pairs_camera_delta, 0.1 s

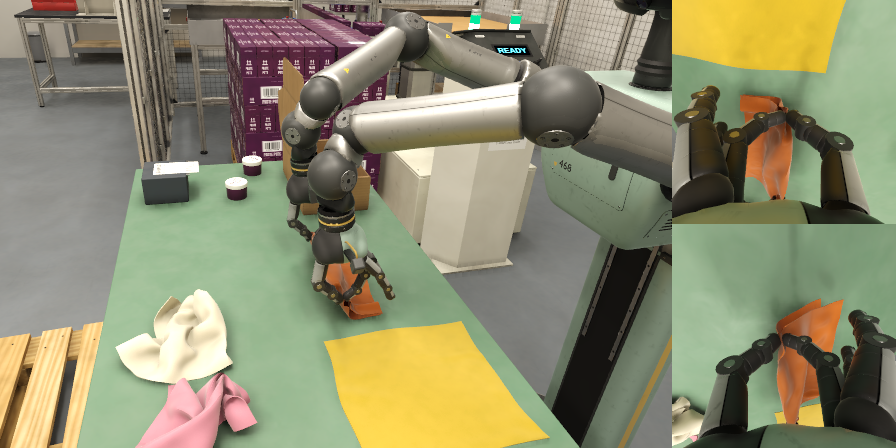R -48 19 1061, 8 86 51, 96 -20 18, 0, tips 0 -12 145, 23 78 145, 0 4 146, -23 78 145. L 14 126 866, 8 86 50, -96 20 -19, 0, tips 0 11 143, 23 -78 145, 0 -5 142, -23 -78 145. Base. Camera 587, 4 -88 -48

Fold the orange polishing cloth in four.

R: position x=+5 y=-19 z=-9 rotation rx=-0.6 ry=-0.9 rz=+1.7 thumb thumb_x=+0 thumb_y=+28 thumb_z=-17 index index_x=+0 index_y=+0 index_z=+0 middle middle_x=+0 middle_y=-39 middle_z=-29 ring ring_x=+0 ring_y=+0 ring_z=+0 | L: position x=+5 y=-17 z=-9 rotation rx=-0.4 ry=-0.7 rz=+1.2 thumb thumb_x=+0 thumb_y=-23 thumb_z=-13 index index_x=+0 index_y=-1 index_z=-1 middle middle_x=+0 middle_y=+30 middle_z=-20 ring ring_x=+0 ring_y=-1 ring_z=+0 | base forward=+0 left=+0 turn_left=+0.0
